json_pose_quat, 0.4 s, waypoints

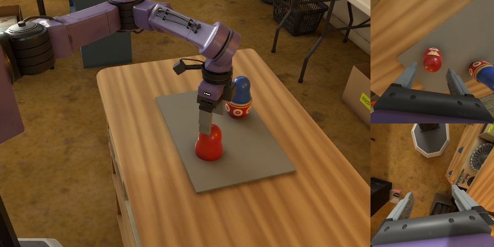R 356 -47 254, 0 0 -100, 0 100 0, 94. L 404 510 120, 0 0 -100, -30 95 0, 74. Base. Camera 871 -113 768, -50 57 -65, 72 69 4
{"right": {"position": [0.356, -0.047, 0.254], "rotation": [0.000, 0.000, 1.000, 0.000], "gripper": 0.094}, "left": {"position": [0.404, 0.510, 0.120], "rotation": [0.002, -0.150, 0.989, 0.000], "gripper": 0.074}, "base": [0.000, 0.000, 0.000]}

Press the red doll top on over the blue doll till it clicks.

{"left": {"position": [0.404, 0.510, 0.064]}}
